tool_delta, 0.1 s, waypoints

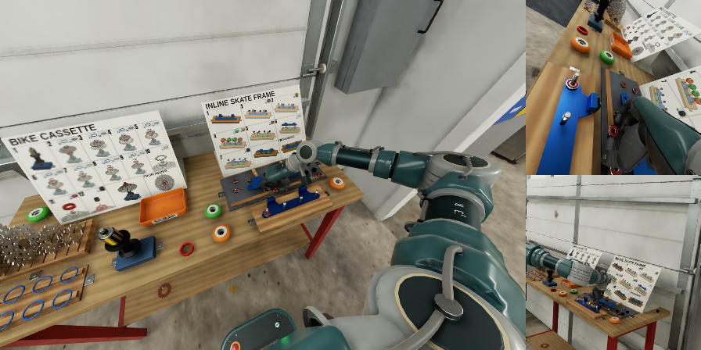R 45 557 420, 0 100 0, -100 0 7, 17, tips 17 24 106, 17 69 108, 6 43 74, -10 40 66, -22 39 60. Base. Head -23 48. Camera 566, 0 74 67, 100 0 0

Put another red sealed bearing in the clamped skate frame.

R500500500499500499492t500505500i500495500m500500500r500500500l500500500 B500500500 E501500
